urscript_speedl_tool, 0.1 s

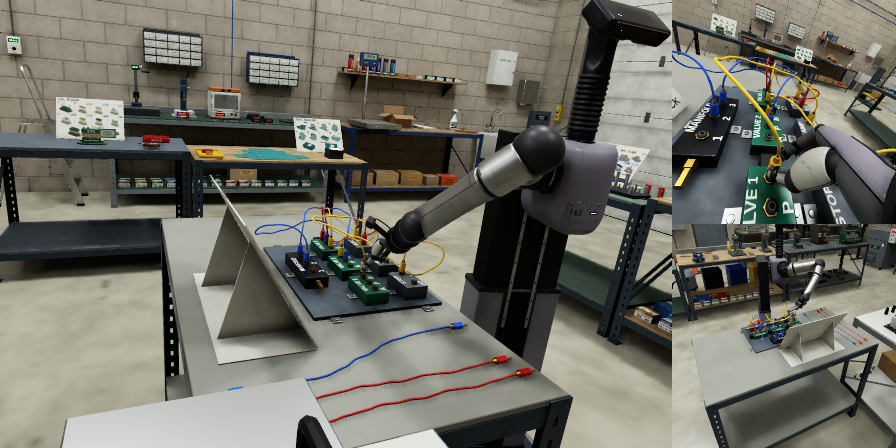R 110 423 1080, -51 86 9, 14 -2 99, 1, tips 13 31 105, 13 52 106, 5 38 53, -8 36 47. Base. Camera 503, 2 29 96, 100 -8 0

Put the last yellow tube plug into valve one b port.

speedl(in_tool([0.007, 0.002, 0.010, 0.01, -0.86, 0.05]), a=5)
rq_move(253)
set_thumb([0.000, 0.000, 0.000])
set_index([0.000, 0.000, 0.000])
set_middle([0.000, 0.000, 0.000])
set_ring([0.000, 0.000, 0.000])
set_base([0.000, 0.000, 0.00])
